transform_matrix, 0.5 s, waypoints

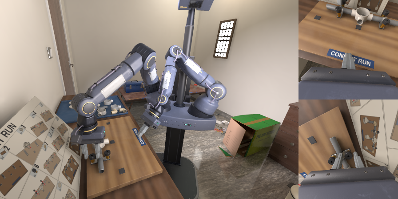R 568 -341 61, 0 0 -100, 33 -94 0, 34. L 352 -203 35, 50 -47 -73, -67 -74 1, 0. Base. Camera 938 -38 478, -91 -19 -36, -22 98 4
right matrix: 0.943 0.333 -0.002 0.568 0.333 -0.943 0.003 -0.341 -0.001 -0.004 -1.000 0.061; gripper: 0.034
left matrix: 0.545 -0.673 0.501 0.352 -0.486 -0.740 -0.465 -0.203 0.683 0.010 -0.730 0.035; gripper: 0.000
base: 0.000 0.000 0.000

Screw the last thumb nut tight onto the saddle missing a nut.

right matrix: 0.153 0.988 -0.006 0.567 0.988 -0.153 0.000 -0.342 -0.001 -0.006 -1.000 0.060
left matrix: 0.567 -0.672 0.477 0.347 -0.515 -0.740 -0.432 -0.195 0.643 -0.001 -0.766 0.018
